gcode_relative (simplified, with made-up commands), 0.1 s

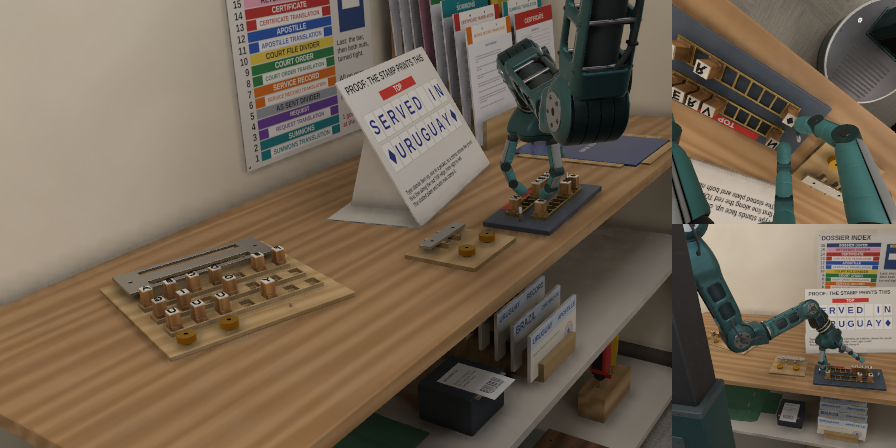R 331 -339 69, 3 -4 -100, -6 100 -4, 96, tips 0 -123 126, 20 12 152, -20 12 153. Base. Camera -237 947 519, 59 -74 -34, -80 -60 -8

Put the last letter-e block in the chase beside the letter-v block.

G91 G1 X18.7 Y11.7 Z4.9 A1.2 B0.5 C0.3 S96.1
